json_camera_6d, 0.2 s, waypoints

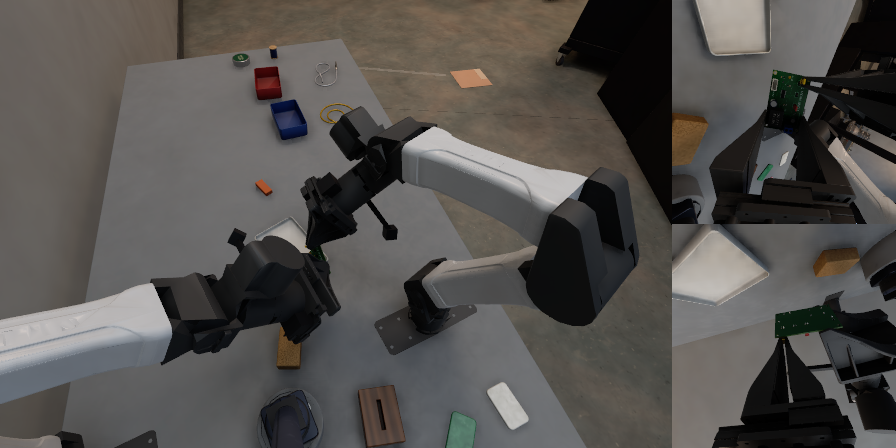R -41 34 604, -77 58 25, 32 70 -64, 4. L -35 84 584, 58 8 81, 64 -66 -39, 44. Camera 637, 0 -60 -80
{"right": {"position": [-0.041, 0.034, 0.604], "rotation": [0.548, 0.415, 0.727, 0.322, 0.698, -0.640], "gripper": 0.004}, "left": {"position": [-0.035, 0.084, 0.584], "rotation": [-0.500, -0.747, 0.439, 0.641, -0.659, -0.393], "gripper": 0.044}}

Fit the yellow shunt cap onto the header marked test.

{"right": {"position": [-0.041, 0.036, 0.606], "rotation": [0.553, 0.415, 0.722, 0.320, 0.695, -0.644], "gripper": 0.000}, "left": {"position": [-0.035, 0.084, 0.584], "rotation": [-0.498, -0.747, 0.441, 0.641, -0.659, -0.392], "gripper": 0.039}}
